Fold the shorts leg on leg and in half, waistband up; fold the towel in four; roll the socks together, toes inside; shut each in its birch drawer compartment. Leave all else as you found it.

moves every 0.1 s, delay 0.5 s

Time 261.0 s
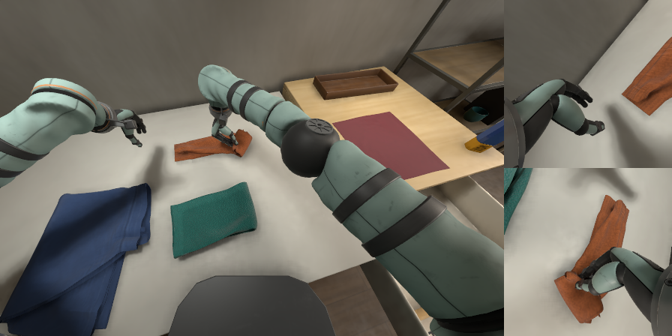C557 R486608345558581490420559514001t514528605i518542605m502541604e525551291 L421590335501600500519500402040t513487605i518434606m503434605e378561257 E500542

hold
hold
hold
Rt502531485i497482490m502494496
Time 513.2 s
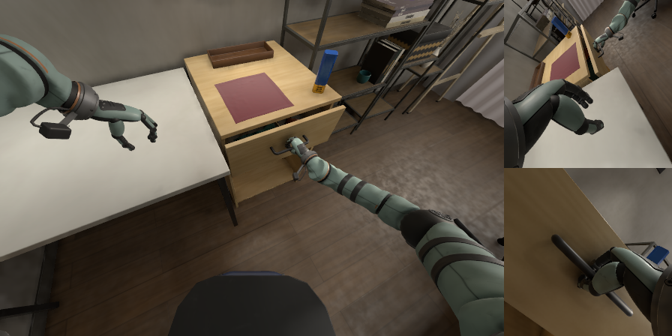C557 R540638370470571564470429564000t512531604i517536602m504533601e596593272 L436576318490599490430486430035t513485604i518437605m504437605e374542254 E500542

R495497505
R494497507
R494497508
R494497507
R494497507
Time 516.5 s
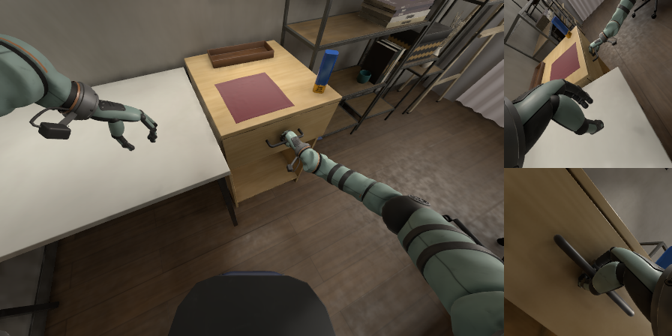C557 R536638377470571563470430565000t513534604i517540603m504534600e590592277 L436576318490599490430486430035t513485604i518437605m504437605e374541254 E500542

R500495498i499514501m499525504
R500494498i500512501m499524503
R500492498m499522503
R499491498m499520502
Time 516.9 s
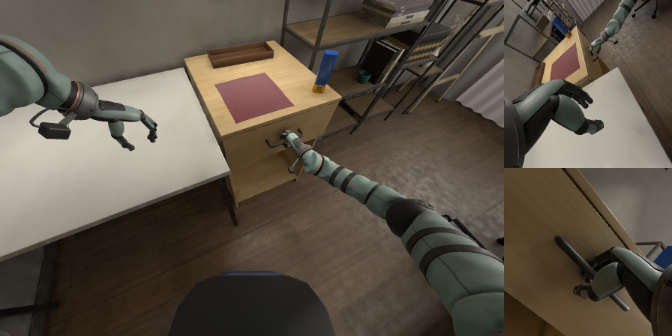C557 R537638375470572563470430565021t513517604i518554604m504548601e592593276 L436576318490599490430486430035t513485604i518437605m504437605e374542254 E500542

R500490497i501504500m499517502
R501489494
R502488492i501497500m500511501
R504488490i500493500m500505501
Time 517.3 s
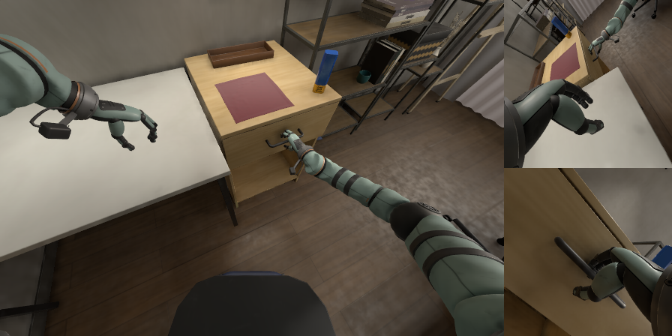C557 R538637374471572563470431565032t513518605i517564605m503560604e595593274 L436576318490599490430486430035t513485604i518437605m504437605e374542254 E500542

R505486488i500493500m501497501
R505486488i500495500m501487500
R503491492m501486499
Rm500489498
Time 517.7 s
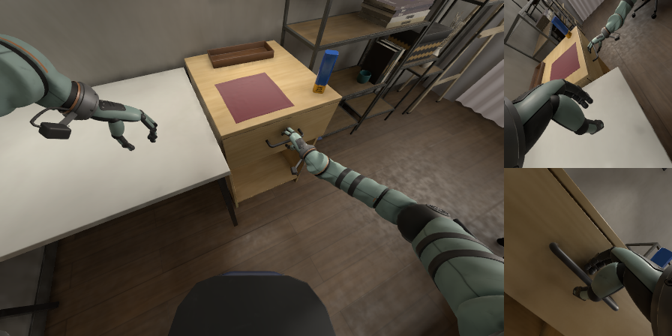C557 R539634371471572563470430565040t513518605i518569605m502573606e599591272 L436576318490599490430486430035t513485604i518437605m504437605e374542254 E500542

Rm500494499
hold
R500497498t500497500i500503500m500502500 Lt500503500i500497500m500497500
R503494492t500491500i500509500m500509500 Lt500509500i500491500m500491500
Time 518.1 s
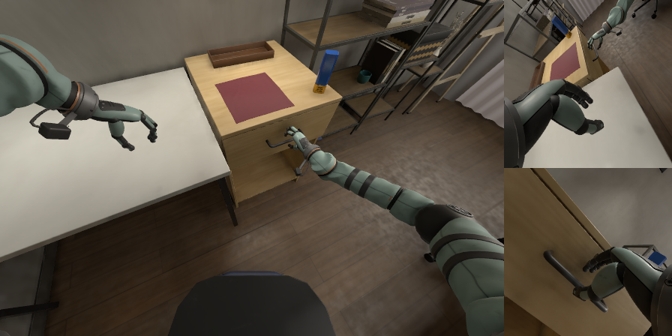C557 R541629367471572563470431566035t513518605i518562605m503569607e605588271 L436576318490599490430486430035t513485604i518437605m504437605e374541254 E500542

R507492485t500486500i500514500m500514500 Lt500514500i500486500m500486500
R509490480t500482500i500517500m500517500 Lt500518500i500483500m500483500
R510489477t500481499i500518499m500518499 Lt500517499i500482499m500482500
R512487476t500484498m500516499 Lt500514499i500487499m500486500
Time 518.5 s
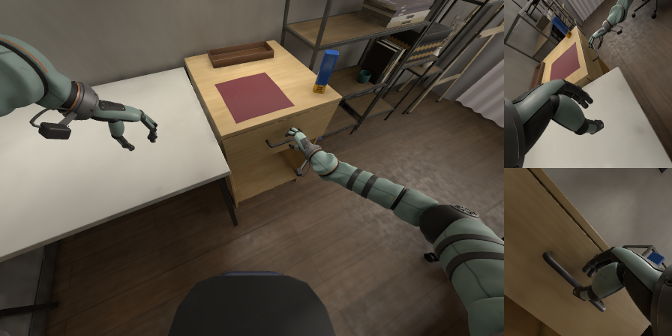C557 R541629367471572563470431566030t513518605i518561605m503561605e605587271 L436576318490599490430486430035t513485604i518437605m504437605e374541254 E500542

R513487474e520487486
R512487473i500505499m500505500e519486486
R512487473
R512487475t500499500
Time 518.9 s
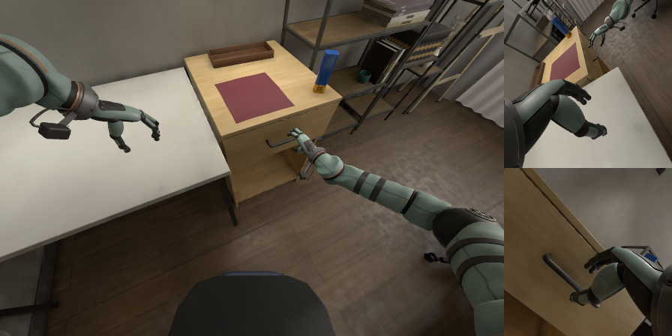C557 R544626360471572563470431566061t513503605i518577606m503576606e612584266 L436576318490599490430486430066t513500605i518421605m504422605e374541254 E500542

R511487476
R510488477
R509490478
R509491481e509488489
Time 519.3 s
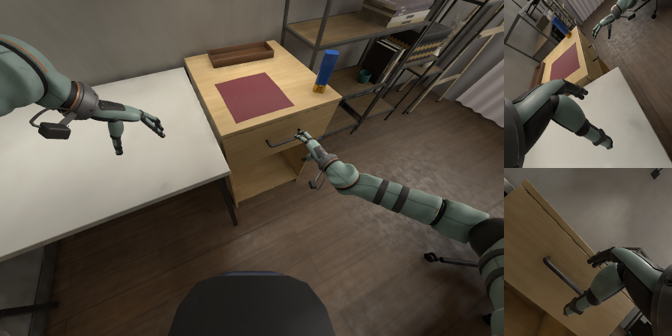C557 R549621349471572563470431566080t513490603i518588604m503589605e622578258 L436576318490599490430486430081t512510603i518411604m504411605e374541254 E500542

R508492483
R506493486
R504494489
R502495494
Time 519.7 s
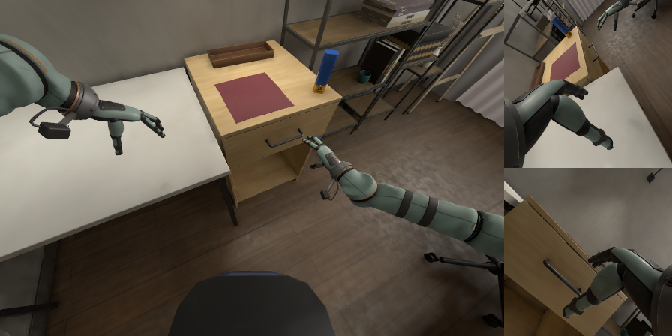C557 R554616339471572563470431566080t512490603i518589604m503589605e628573251 L436576318490599490430486430081t512510603i518411604m504411605e374541254 E500542

R501498498
hold
hold
hold
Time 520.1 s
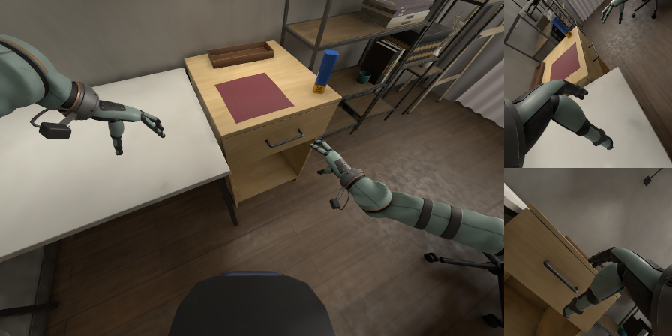C557 R557613332471572563470431566080t512490603i518589604m503589605e631568247 L436576318490599490430486430081t512510603i518411604m504411605e374542254 E500542

hold
hold
hold
hold
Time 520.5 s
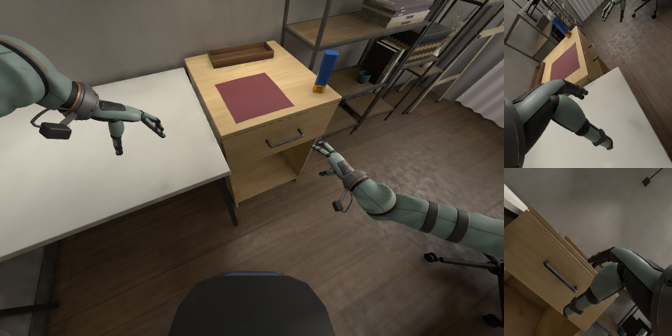C557 R558613331471572563470431566080t512490603i518589604m503589605e631568246 L436576318490599490430486430081t512510603i518411604m504411605e374542254 E500542

hold
hold
hold
hold
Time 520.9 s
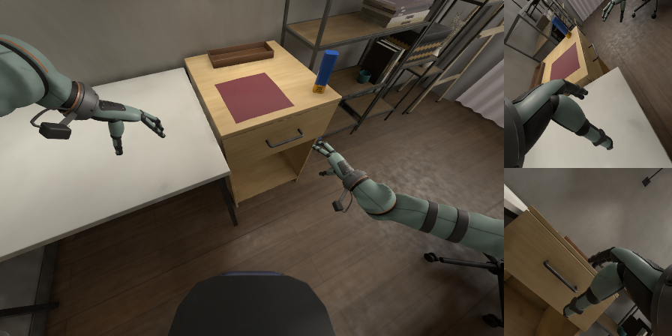C557 R558613331471572563470431566080t512490603i518589604m503589605e631568246 L436576318490599490430486430081t512510603i518411604m504411605e374542254 E500542

hold
hold
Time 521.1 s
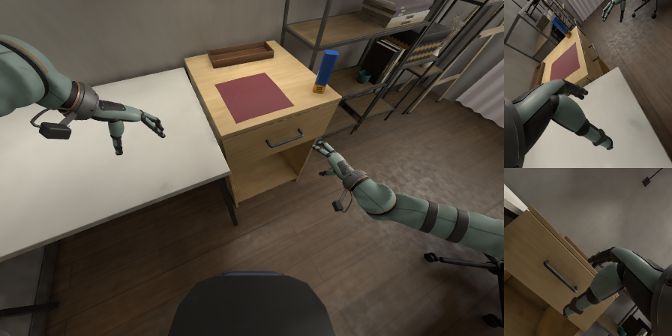C557 R558613331470572563470431566080t512490603i518589604m503589605e631568246 L436576318490599490430486430081t512510603i518411604m504411605e374542254 E500542

hold
hold
hold
hold
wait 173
done
